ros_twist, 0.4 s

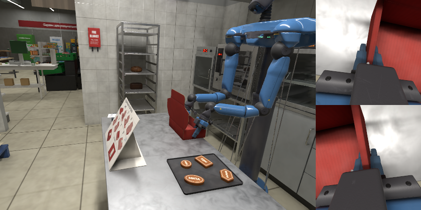R 496 -213 821, 46 0 -89, 0 -100 0, 13. L 496 42 830, 49 0 -87, 1 -100 1, 13. Base. Camera 1104 1058 1398, -30 -91 -30, -95 30 4

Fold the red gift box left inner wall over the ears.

right_twist: {linear: {x: 0.000, y: 0.000, z: 0.000}, angular: {x: 0.00, y: 0.00, z: 0.00}}
right_gripper: {position: 0.000}
left_twist: {linear: {x: 0.001, y: -0.002, z: -0.023}, angular: {x: 0.00, y: 0.00, z: -0.01}}
left_gripper: {position: 0.010}
cmd_vel: {linear: {x: 0.000, y: 0.000}, angular: {z: 0.000}}
